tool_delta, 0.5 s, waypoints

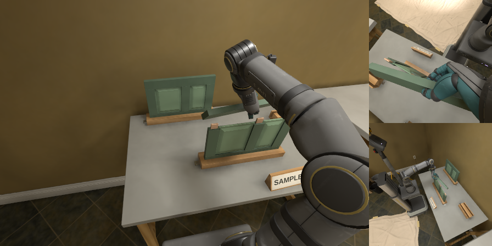R 229 343 468, 33 62 72, 19 70 -69, 15, tips 12 26 104, 18 52 105, 3 55 105. Base. Camera 660, 0 67 74, 100 0 0

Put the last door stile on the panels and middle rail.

R517508532463520480485t502510497i499492498m501495498 B500500500
